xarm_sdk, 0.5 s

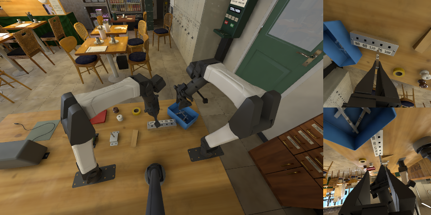R 285 -187 182, 0 67 -74, -100 1 0, 45. L 272 -48 130, 22 -17 -96, 7 98 -16, 7. Camera -85 -15 641, 63 -12 -77, -19 -98 0
right.set_servo_cartesian([285.1, -186.8, 182.4, 179.8, 42.1, -90.6])
right.set_gripper_position(508)
left.set_servo_cartesian([271.6, -48.1, 130.5, -170.6, 13.1, 178.3])
left.set_gripper_position(80)

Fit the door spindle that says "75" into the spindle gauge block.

right.set_servo_cartesian([285.2, -187.2, 182.1, 179.8, 42.0, -90.6])
left.set_servo_cartesian([266.2, -51.0, 121.2, -178.3, 13.3, 176.5])
left.set_gripper_position(0)
